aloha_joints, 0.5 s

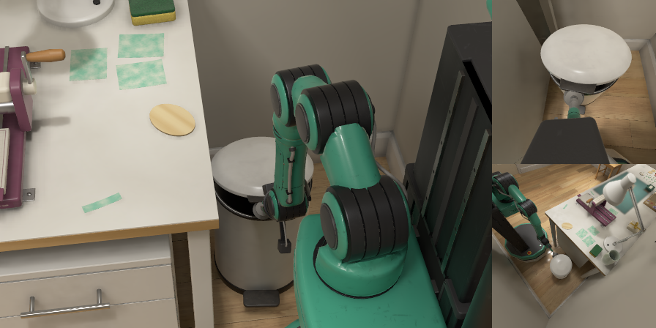R joints 82 66 42 72 0 -38 0, 125 -470 405, 8 -59 -80, -99 -13 0, 40. Torso joints 519. Camera 326 676 1880, -9 -65 -75, -99 14 0
[1.433, 1.159, 0.736, 1.264, -0.001, -0.658, 0.006, 1.00, 0.519]

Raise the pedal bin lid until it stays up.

[1.459, 0.869, 0.675, 1.416, 0.005, -0.464, 0.007, 1.00, 0.519]
